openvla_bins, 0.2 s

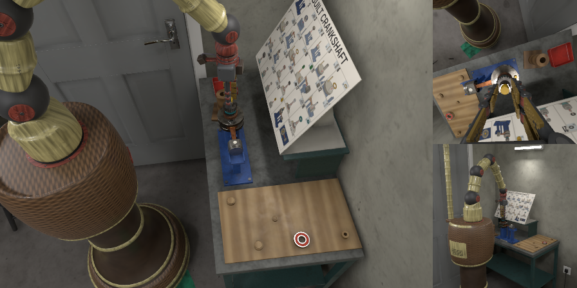R 45 -156 1113, 7 57 82, 16 -81 56, 32. Base. Camera 1096, -7 -57 -82

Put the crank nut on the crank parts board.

129 128 128 134 175 195 61 128 128 128
